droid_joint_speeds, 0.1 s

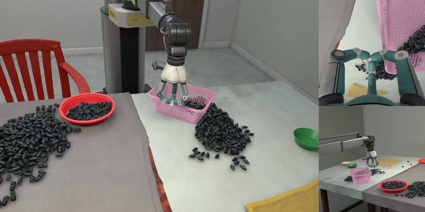R joints 11 210 212 -1 -86 -96, 910 -178 105, 6 -4 -100, 9 100 -3, 8, tips 0 -14 132, 6 4 131, -13 8 132. Torso joints 590. Camera 1637 -589 613, -76 38 -53, 42 91 5

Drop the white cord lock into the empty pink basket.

[-0.15, -0.072, -0.072, 0.07, -0.13, 0.14, 0.97, 0.000, 0.000, 0.000, 0.000, 0.000, 0.000, 0.000, 0.000, 0.000, 0.000]
